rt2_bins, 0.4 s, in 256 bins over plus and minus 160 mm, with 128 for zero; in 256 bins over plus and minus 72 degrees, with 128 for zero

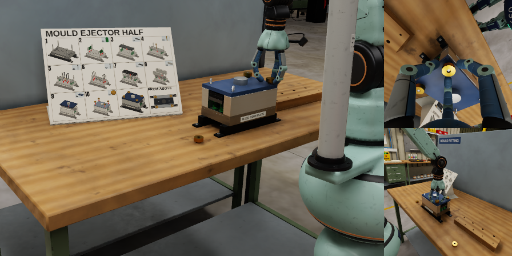R 355 -75 1049, -1 0 -100, -35 94 0, 39, tips 0 -27 147, 24 14 147, -24 14 146. Base. Camera -540 973 1380, 72 -60 -35, -63 -78 4

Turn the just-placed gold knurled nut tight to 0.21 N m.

0 128 130 128 129 128 197 185 128 128 128 128 128 128 128 128 128 128 128 128
